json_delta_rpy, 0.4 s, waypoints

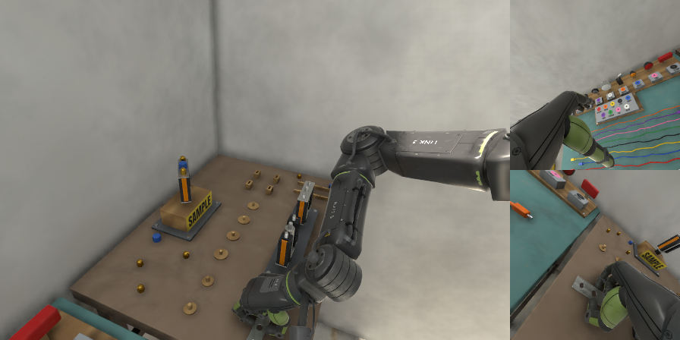R 421 -185 -3, 0 0 -100, 96 -26 0, 11, tips 17 28 107, 18 64 108, 7 44 67, -10 40 59, -21 39 54. L 512 321 382, 0 0 -100, -100 0 0, 96, tips 15 12 123, 21 -106 124, 4 -106 125, -13 -107 122, -28 -104 102. Base. Camera 401 137 547, 11 -85 -52, -99 -14 3

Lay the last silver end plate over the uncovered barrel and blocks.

{"right": {"position": {"x": -1.8, "y": -9.5, "z": 52.9}, "rotation": {"roll": 0.0, "pitch": 0.0, "yaw": 0.5}, "grip": 0.00, "thumb": {"thumb_x": 0.1, "thumb_y": 8.0, "thumb_z": -4.3}, "index": {"index_x": 2.0, "index_y": -9.9, "index_z": -4.0}, "middle": {"middle_x": 0.0, "middle_y": 1.0, "middle_z": -3.7}, "ring": {"ring_x": -1.0, "ring_y": 1.2, "ring_z": -2.4}, "little": {"little_x": -0.1, "little_y": 1.3, "little_z": -2.5}}, "left": {"position": {"x": 0.2, "y": -0.2, "z": 0.0}, "rotation": {"roll": 0.1, "pitch": 0.0, "yaw": 0.0}}, "base": {"forward": 0.0, "left": 0.1, "turn_left": 0.0}}
